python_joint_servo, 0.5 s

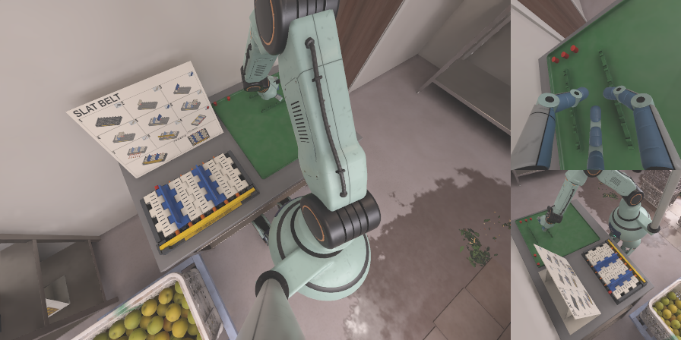R joints 12 38 103 -78 36 -68, 509 -264 867, 18 -64 -74, -50 59 -63, 27, tips 0 -21 147, 19 11 146, -19 10 146. Torso joints 258. Base. Head -34 68. Camera 22 178 1481, 32 -21 -92, -55 -83 0
arm.servo_j([0.204, 0.658, 1.804, -1.360, 0.622, -1.179])
arm.gripper.move(0.027)
arm.move_thumb(0.000, -0.021, 0.147)
arm.move_index(0.019, 0.011, 0.146)
arm.move_middle(-0.019, 0.010, 0.146)
torso.move(0.258)
base.move(0.000, 0.000, 0.000)
head.move(-0.588, 1.181)

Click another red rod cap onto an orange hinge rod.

arm.servo_j([0.381, 0.822, 1.644, -1.864, 0.613, -0.643])
arm.gripper.move(0.026)
arm.move_index(0.019, 0.010, 0.146)
arm.move_middle(-0.018, 0.011, 0.146)
head.move(-0.586, 1.180)
